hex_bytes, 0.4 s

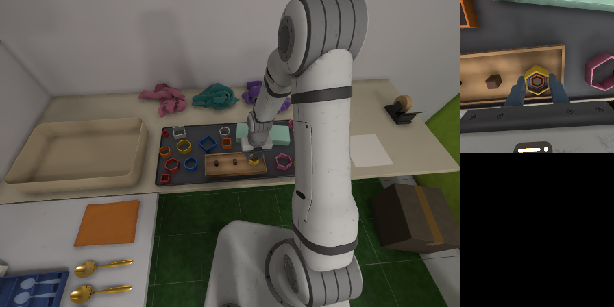R 98 709 451, 1 100 0, 100 -1 8, 38. Camera 1559, 0 83 56, 100 0 0

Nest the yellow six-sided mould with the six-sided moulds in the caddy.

8017FF85C800800800BFC
